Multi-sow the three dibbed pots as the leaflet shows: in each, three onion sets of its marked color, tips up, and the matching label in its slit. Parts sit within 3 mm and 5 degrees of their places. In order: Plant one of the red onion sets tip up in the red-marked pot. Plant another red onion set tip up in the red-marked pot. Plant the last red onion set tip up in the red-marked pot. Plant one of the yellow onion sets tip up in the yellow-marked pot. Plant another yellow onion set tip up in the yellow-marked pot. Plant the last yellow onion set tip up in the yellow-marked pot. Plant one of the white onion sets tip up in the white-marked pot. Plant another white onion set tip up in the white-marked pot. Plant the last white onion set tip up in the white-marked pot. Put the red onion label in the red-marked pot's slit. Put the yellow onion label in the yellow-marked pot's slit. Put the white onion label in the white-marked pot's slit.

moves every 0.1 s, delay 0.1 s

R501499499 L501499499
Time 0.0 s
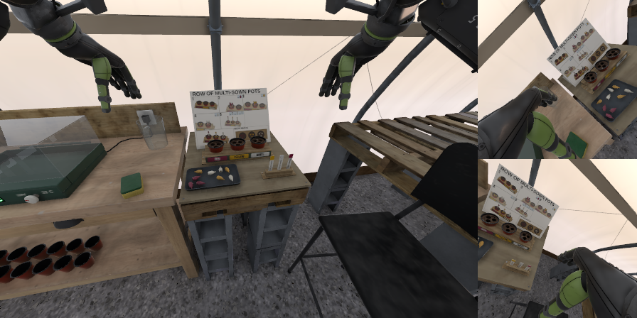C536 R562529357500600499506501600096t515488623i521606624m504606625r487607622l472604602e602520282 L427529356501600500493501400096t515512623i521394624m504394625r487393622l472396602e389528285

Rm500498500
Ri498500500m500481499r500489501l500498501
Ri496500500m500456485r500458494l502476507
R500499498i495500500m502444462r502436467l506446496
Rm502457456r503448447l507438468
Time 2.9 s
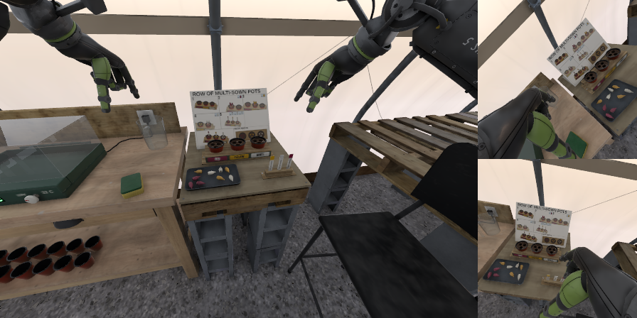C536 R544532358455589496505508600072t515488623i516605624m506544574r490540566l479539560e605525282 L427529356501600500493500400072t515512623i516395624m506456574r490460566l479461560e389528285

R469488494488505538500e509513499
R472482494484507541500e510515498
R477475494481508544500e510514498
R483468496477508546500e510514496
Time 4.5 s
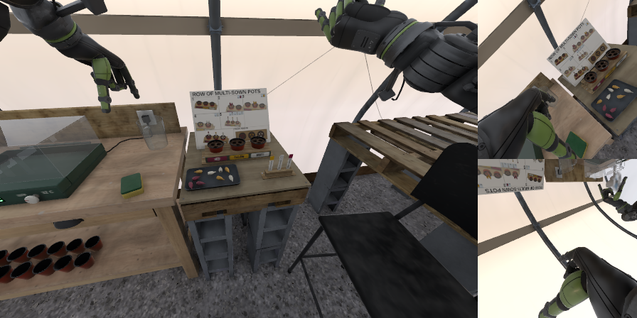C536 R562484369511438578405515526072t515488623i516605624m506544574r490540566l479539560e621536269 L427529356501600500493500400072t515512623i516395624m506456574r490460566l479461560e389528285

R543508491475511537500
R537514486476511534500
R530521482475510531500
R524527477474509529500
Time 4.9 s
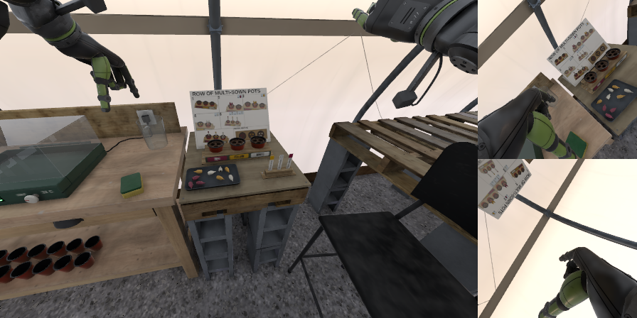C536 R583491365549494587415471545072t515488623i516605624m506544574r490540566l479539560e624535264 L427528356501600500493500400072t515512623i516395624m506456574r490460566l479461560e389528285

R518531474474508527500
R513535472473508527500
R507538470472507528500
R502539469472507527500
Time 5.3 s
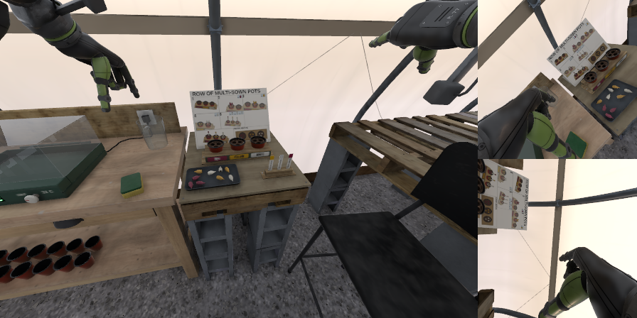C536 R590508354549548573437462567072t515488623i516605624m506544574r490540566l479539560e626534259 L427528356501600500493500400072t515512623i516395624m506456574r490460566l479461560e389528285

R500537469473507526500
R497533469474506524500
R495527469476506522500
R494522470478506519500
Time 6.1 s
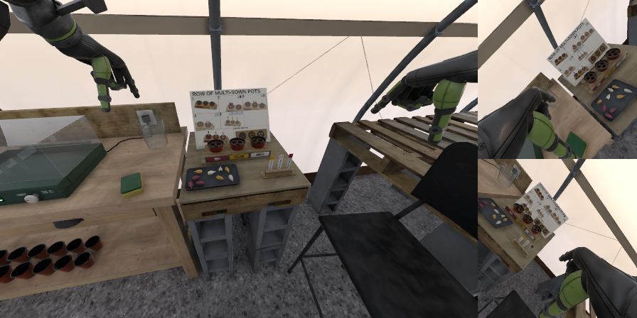C536 R585534326509598515468489594072t515488623i516605624m506544574r490540566l479539560e628536254 L427528356501600500493500400072t515512623i516395624m506456574r490460566l479461560e389528285

R497505484490503506500
R498503488492502504500
R499501492495501503500
R499500495
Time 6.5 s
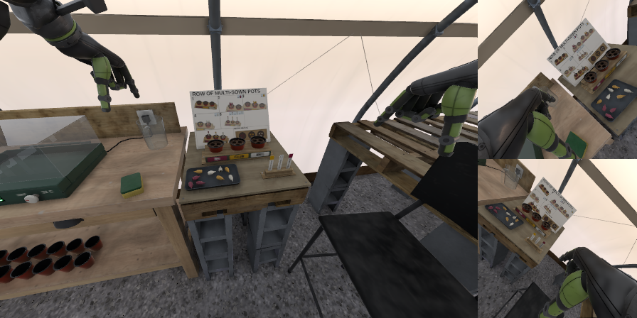C536 R583536320501600501472499596072t515488623i516605624m506544574r490540566l479539560e628537254 L427528356501600500493500400072t515512623i516395624m506456574r490460566l479461560e389528285

hold
hold
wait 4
R500498498
hold
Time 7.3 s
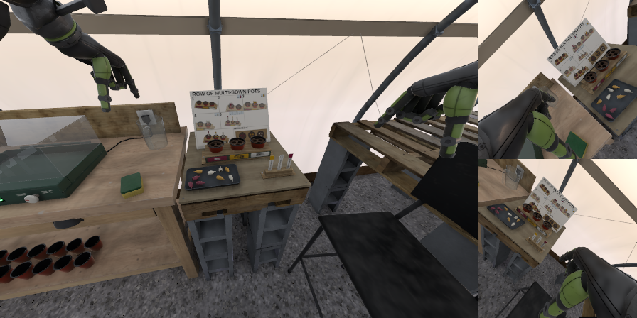C536 R583536319500600500472500596072t515488623i516605624m506544574r490540566l479539560e628537253 L427528356501600500493500400072t515512623i516395624m506456574r490460566l479461560e389528285

hold
hold
R499499499 B503500503
B513499511
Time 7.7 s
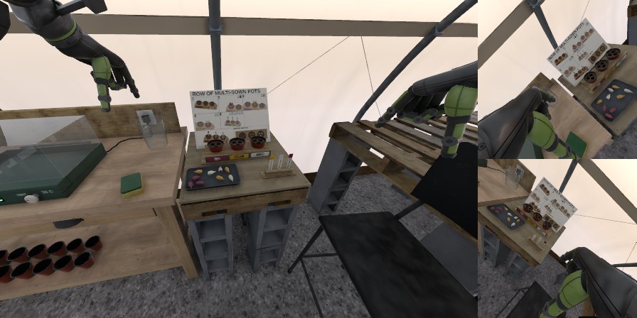C536 R583536319500600500472500596072t515488623i516605624m506544574r490540566l479539560e628537253 L427528356501600500493500400072t515512623i516395624m506456574r490460566l479461560e389528285

B526498522
B538497533
B546496540
B551496544
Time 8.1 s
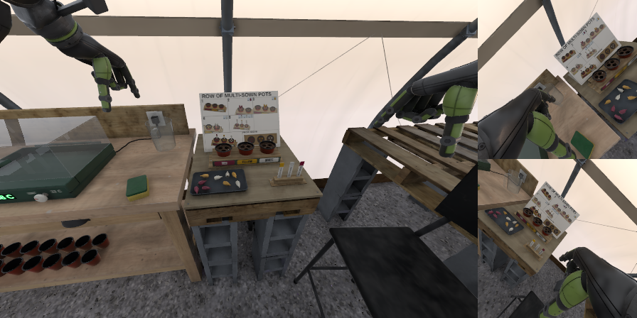C536 R583536320500600501472499596072t515488623i516605624m506544574r490540566l479539560e628537251 L427528357501600501494501400072t515512623i516395624m506456574r490460566l479461560e390528286

B551497544
B547497541
B539497534
B527498524
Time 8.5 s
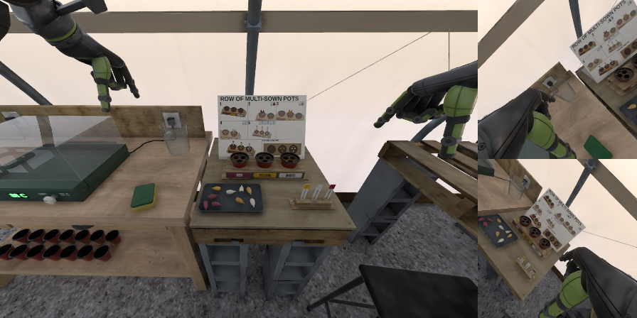C536 R583536319500600500472500596072t515488623i516605624m506544574r490540566l479539560e628537248 L427529356501600500493500400072t515512623i516395624m506456574r490460566l479461560e389528283

B514499512
hold
hold
hold
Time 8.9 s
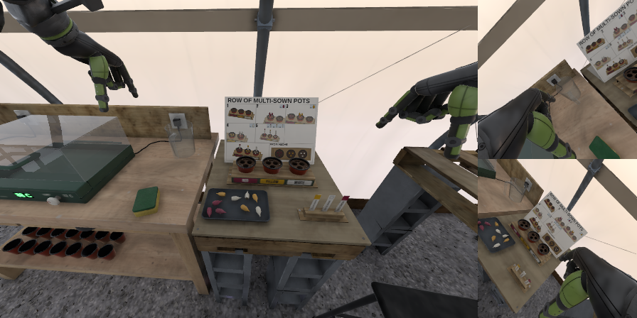C536 R583536318500600500472500596072t515488623i516605624m506544574r490540566l479539560e628537251 L427528355501600500493500400072t515512623i516395624m506456574r490460566l479461560e388528283

hold
hold
hold
R499499498
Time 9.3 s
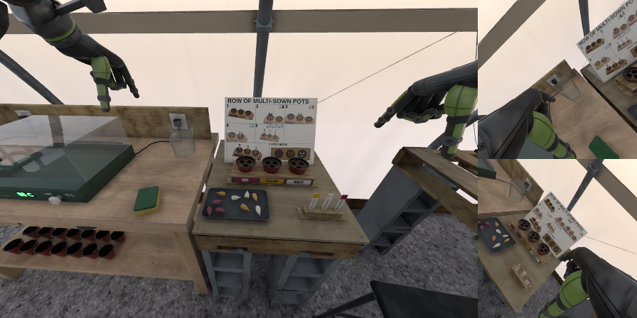C536 R583536319500600500472500596072t515488623i516605624m506544574r490540566l479539560e628537253 L427528356501600500493500400072t515512623i516395624m506456574r490460566l479461560e389528284

hold
hold
R497499499t500501500i500499500 Lt500499500i500501500
R487500501500502502500t500512501i499489501 Lt500488501i500511501
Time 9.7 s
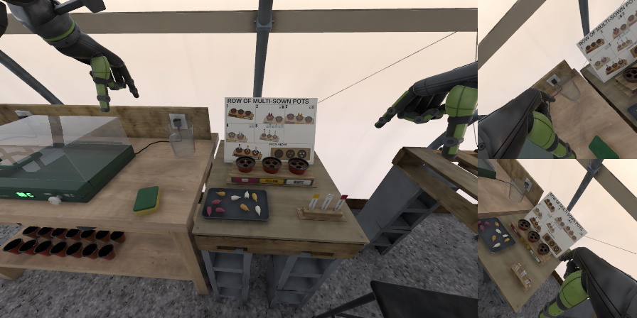C536 R583536319500600500472500596072t515488623i516605624m506544574r490540566l479539560e628537253 L427528356501600500493500400072t515512623i516395624m506456574r490460566l479461560e388528285

R476500502499504503500t500511501
R462502503499505504500t500515501i500485501 Lt500485501i500515501
R451504505499506506500t500513500i500486500 Lt500487500i500514500
R447506505499506506500t500513500i500487500 Lt500486500i500514500
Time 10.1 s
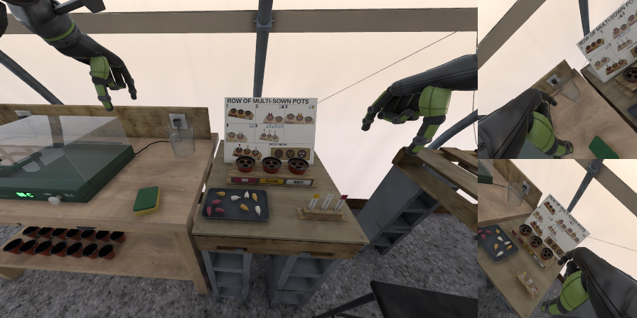C536 R571537320495600499478499598050t515502624i515591625m506544574r490540566l479539560e626535257 L427528356501600500493500400050t515498624i516409625m506456574r490460566l479461560e388528284

R447508505499506506500t500513500i500488500e484486522 Lt500487500i500512500
R448510505499506506500t500512500i500487500 Lt500488500i500513500
R449512504499506507500t500510500i500488500 Lt500490500i500512500
R449515504499506507500t500509500i500489500 Lt500491500i500510500
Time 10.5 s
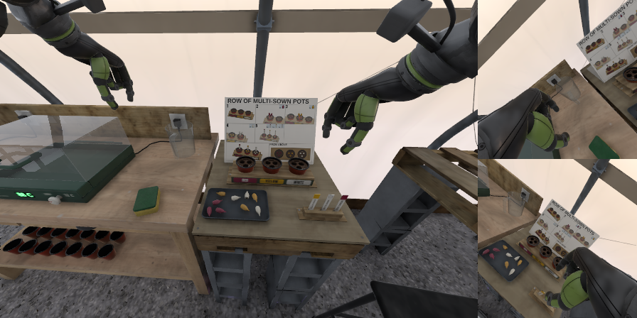C536 R551540323487599498486500599029t515515624i515577625m506544574r490540566l479539560e619529266 L427528356501600500493500400029t515484624i516424625m506456574r490460566l479461560e389528284

R450517505500506506500t500509500i500496500 Lt500492500i500504500
R450519505500506506500t500498500e476493525 Lt500498500i499503500
R452522504500507507500t501509498i502489497m500500499r500501499l500500499e475495524 Lt500497500
R454525504500507507500t500503500i500498500m500500501r500501500l501500500e474498524 Lt500497499i500504499
